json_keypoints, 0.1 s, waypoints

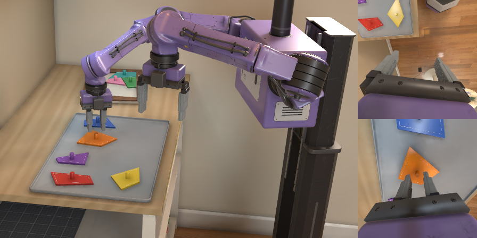R 609 -59 854, 0 0 -100, -99 -13 0, 32. L 464 349 1091, 0 0 -100, -87 50 0, 94. Camera 681 1650 1685, -18 -89 -42, -98 17 5
{"right": {"points": [609.2, -60.0, 974.1, 635.1, -56.0, 854.1, 583.2, -62.9, 854.0]}, "left": {"points": [464.2, 348.8, 1211.4, 415.0, 377.1, 1091.3, 513.9, 320.3, 1091.5]}}

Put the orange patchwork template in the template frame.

{"right": {"points": [609.5, -60.6, 950.3, 635.4, -56.6, 830.4, 583.5, -63.6, 830.3]}, "left": {"points": [464.7, 348.1, 1211.6, 415.5, 376.4, 1091.5, 514.4, 319.6, 1091.7]}}
